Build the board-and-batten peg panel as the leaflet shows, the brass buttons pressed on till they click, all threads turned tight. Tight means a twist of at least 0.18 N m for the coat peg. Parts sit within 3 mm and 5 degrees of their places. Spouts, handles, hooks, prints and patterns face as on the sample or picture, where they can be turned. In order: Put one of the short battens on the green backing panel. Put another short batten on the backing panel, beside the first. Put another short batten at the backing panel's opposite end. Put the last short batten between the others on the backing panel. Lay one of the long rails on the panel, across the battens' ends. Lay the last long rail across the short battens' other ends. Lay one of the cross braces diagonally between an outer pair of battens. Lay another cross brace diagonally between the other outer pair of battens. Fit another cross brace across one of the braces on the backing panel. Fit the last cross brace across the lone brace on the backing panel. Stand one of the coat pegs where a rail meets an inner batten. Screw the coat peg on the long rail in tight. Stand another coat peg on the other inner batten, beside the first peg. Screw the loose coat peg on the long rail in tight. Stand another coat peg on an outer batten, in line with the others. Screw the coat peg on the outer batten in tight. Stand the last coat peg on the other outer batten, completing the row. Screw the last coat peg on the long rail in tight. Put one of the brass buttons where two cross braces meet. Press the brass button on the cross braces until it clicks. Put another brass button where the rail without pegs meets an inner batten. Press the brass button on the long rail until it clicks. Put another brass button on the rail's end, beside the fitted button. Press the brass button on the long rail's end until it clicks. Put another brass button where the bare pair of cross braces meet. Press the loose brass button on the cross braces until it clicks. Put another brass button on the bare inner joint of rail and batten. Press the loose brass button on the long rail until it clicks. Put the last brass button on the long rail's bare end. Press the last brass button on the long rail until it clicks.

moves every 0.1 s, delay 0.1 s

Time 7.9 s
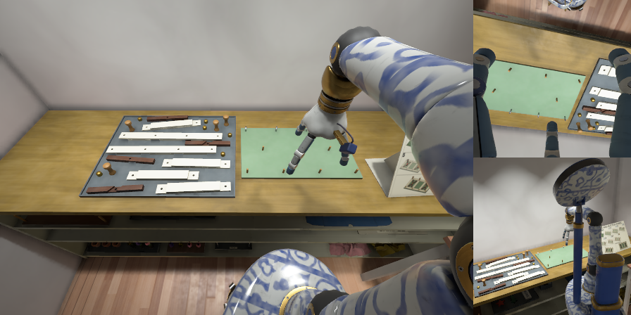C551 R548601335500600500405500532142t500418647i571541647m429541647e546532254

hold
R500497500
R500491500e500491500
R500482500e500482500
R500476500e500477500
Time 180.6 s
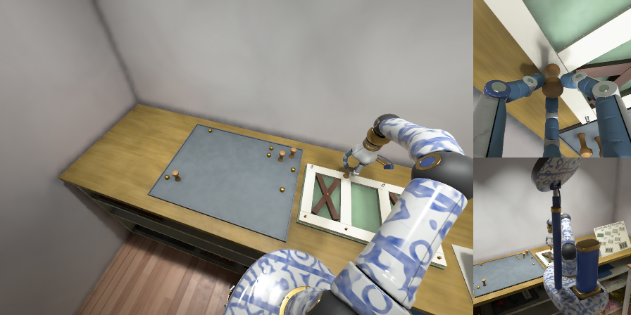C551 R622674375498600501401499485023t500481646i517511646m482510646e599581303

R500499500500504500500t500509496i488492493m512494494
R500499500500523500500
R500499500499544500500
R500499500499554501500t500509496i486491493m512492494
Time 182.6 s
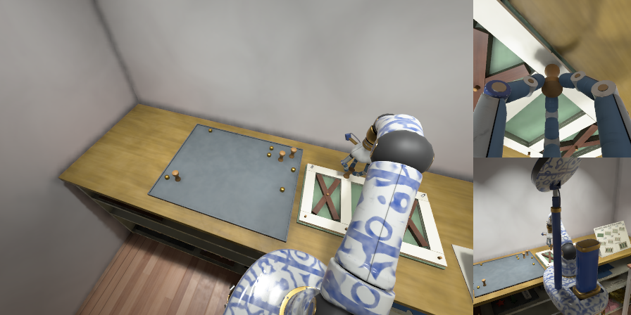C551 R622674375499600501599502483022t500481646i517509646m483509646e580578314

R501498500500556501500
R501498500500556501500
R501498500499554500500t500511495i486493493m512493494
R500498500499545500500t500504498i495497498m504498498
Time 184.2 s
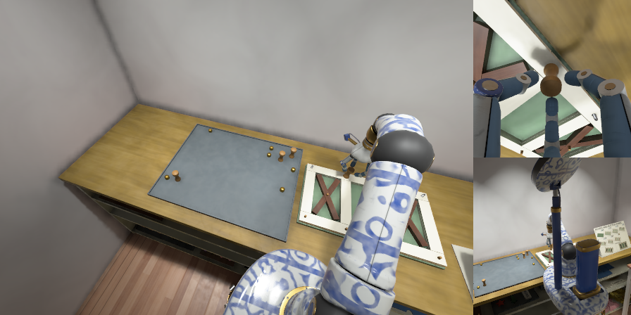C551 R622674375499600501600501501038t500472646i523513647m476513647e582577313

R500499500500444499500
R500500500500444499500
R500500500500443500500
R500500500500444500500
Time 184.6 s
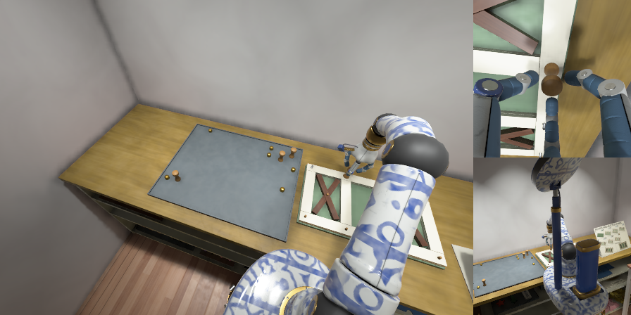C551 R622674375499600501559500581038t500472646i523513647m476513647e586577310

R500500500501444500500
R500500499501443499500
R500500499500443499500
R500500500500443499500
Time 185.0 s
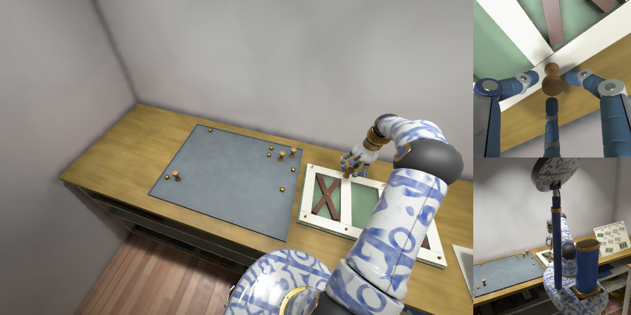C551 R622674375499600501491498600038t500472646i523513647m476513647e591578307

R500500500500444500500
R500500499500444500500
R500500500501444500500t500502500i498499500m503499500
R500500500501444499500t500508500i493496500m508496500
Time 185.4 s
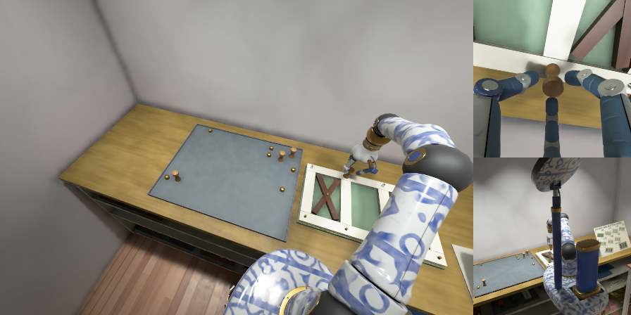C551 R622674375499600501414498551038t500472646i523513647m476513647e595579305

R500500500501447499500t500512500i490495500m510494500
R500500500500467500500t500502499i496498498m504498498
R500500500500488500500t500505497i491495495m509495495
Rt500510495i485490491m516492491
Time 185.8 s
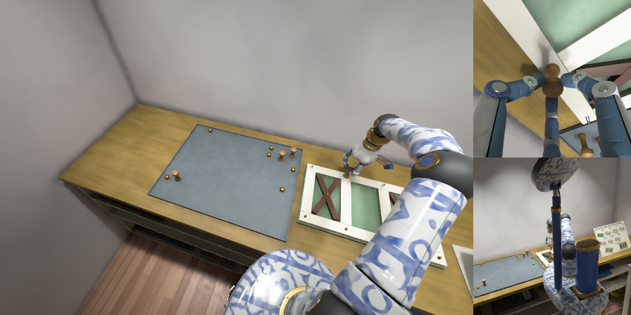C551 R622674375498600501401499484025t500480647i517511647m481510647e599581303

Rt500513494i482489490m518490490
R501499500500504500500t500515493i479487487m522489487e502501498
R501499500500522500500t500523487i469482477m532483477
R501499499500541500500t500525484i466480473m534481473
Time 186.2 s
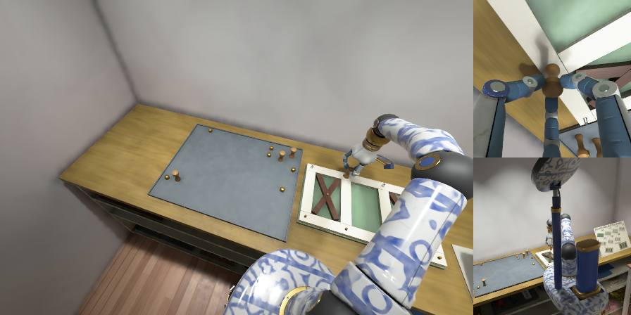C551 R622674375499600501401499484022t500482645i516510645m483509645e599581303

R500499499500551501500i466480472
R500498500499553501500
R500498500499553501500m534481473
R500498500499553500500t500524485
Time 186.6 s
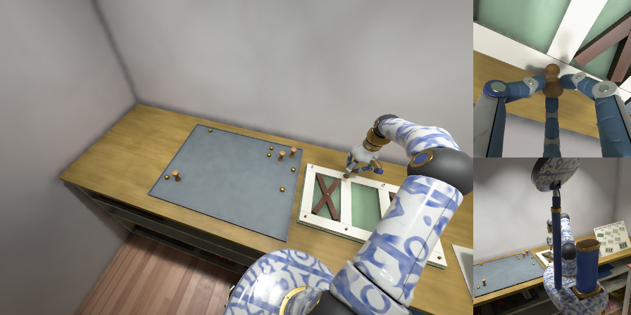C551 R622675375498600501413498548020t500483644i516510645m484509645e596580305

R500498500500552500500
R501498500500552500500
R501498500500552501500
R501498500499553501500
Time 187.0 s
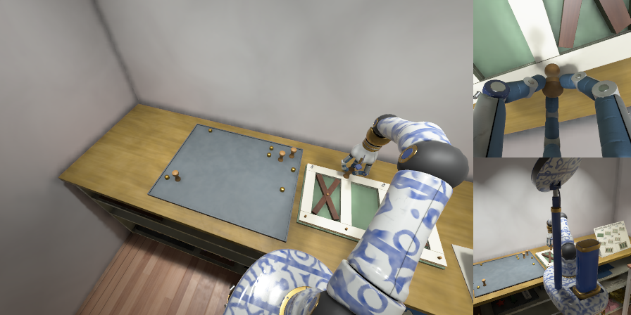C551 R622675375499600501471498596020t500483644i516510645m484509645e592578307

R501498500499553501500
R500498500500552500500
R500498500500552500500i464483472m532481474
R500498500500551501500
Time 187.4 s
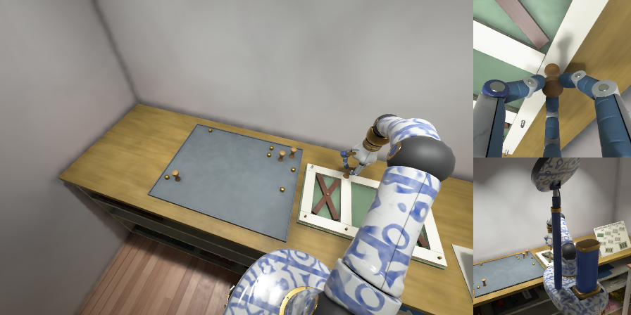C551 R622675375499600501546500589020t500482644i517508645m485509645e587577310

R501498501500542501500
R501498501500533500500
R500500500500500500500i462485472m530479475
hold
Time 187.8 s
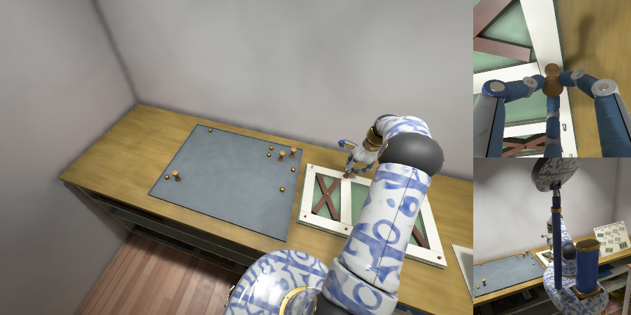C551 R622675375499600501589501545021t500482645i519506645m487510645e584577312

hold
hold
Ri463485471m530479474
hold
R500500500500504500500
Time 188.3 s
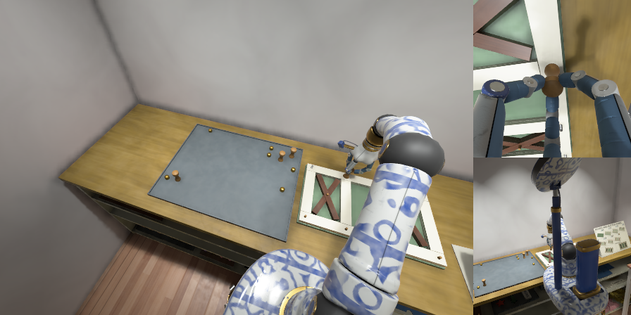C551 R622675375498600501584501555020t500482645i517508645m485509645e584577312

R500500500500511500500i462486472
R500500500500516500500
R500500500500518501500
R500500500500514501500
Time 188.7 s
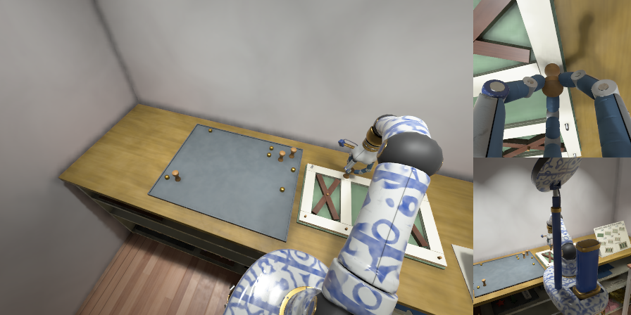C551 R622675375499600501590501543020t500482645i518508645m486510645e583577312

Rt501525485i461488472m528477475
hold
hold
R500499500t501519490i469491481m522483484
Rt500506498i490497497m507494497
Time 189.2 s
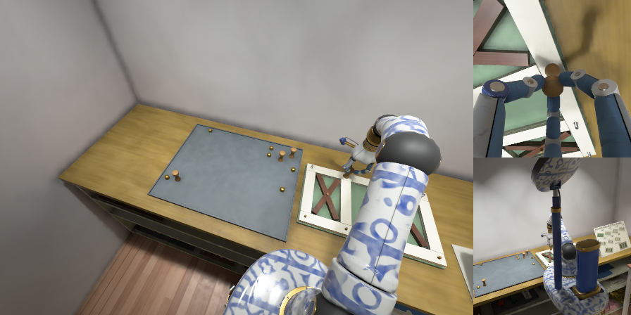C551 R622675375498600501594501533021t500482645i518507645m486510645e583577312

R500498501t500499500i501500500m499500500
Rt500499500i501501500m499500500
Rt500499499i501501499m499500499
R500499500t500498499i501501499m499500499
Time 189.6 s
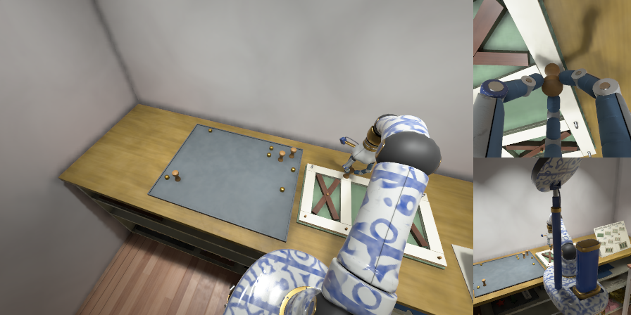C551 R622674375498600501595501532025t500479645i520507646m484512646e583577312

Rt500494500i504504500m494503500
R500497500t500492501i504505501m491503501
R499488500t500494501i504505501
R497478501500498500500t500499501i501503501m497500501
R486475504499490500500
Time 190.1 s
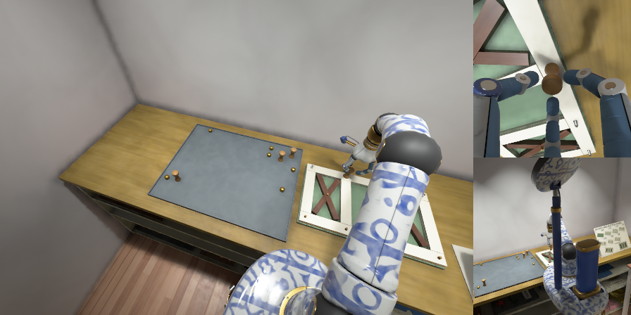C551 R622672375498600502595501532039t500472646i524512646m477514646e583576312

R476476509499482499500t500501501
R468482513500477499500
R466488514500475500500
R464493514499474500500
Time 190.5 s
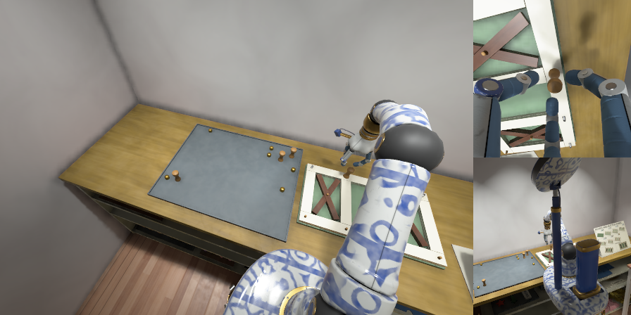C551 R613662378499600501585500553039t500473647i524514647m476514647e578571311

R464495514500473500500m499500500
R464496514500473500500
R464498514500474500500
R465500514500474500500
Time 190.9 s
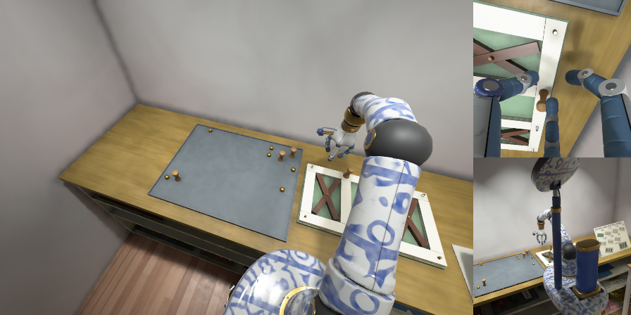C551 R600660383499600501562500579039t500473647i524514647m476514647e572569312

R465501513500474500500
R464501514500474500500
R464501514500474500500
R465503514500474500500
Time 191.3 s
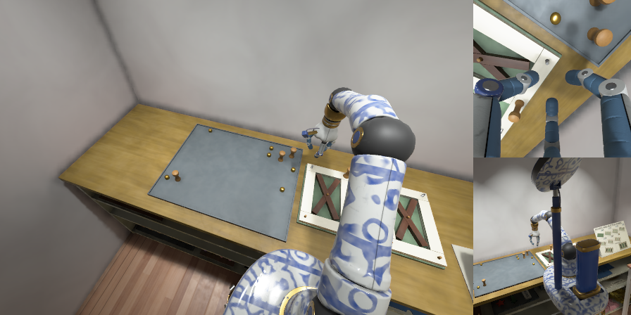C551 R582660390499600500522500597039t500472647i524514647m476514647e567570315

R464504514500473500500
R464505514501473500500
R465506514501474500500
R466508513500475500500
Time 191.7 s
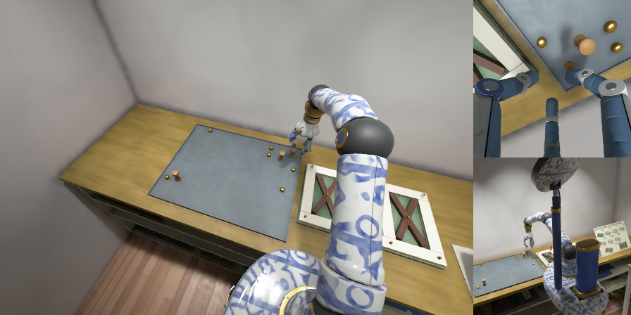C551 R567662396500600500483500599039t500473647i524514647m476514647e562574319

R469510512500477500500
R477514509501483500500
R486516506501490500500
R493510502500495500500
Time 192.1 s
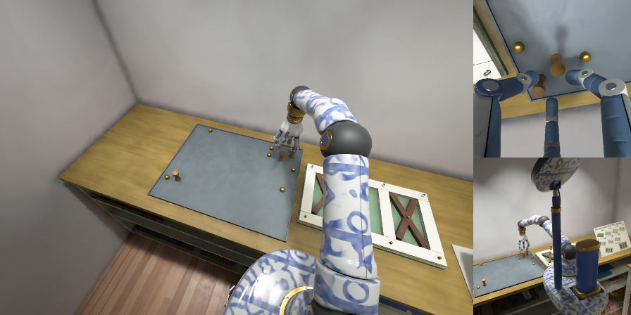C551 R555666401500600500452500588039t500473647i524514647m476514647e558580323

hold
R500500500
hold
hold
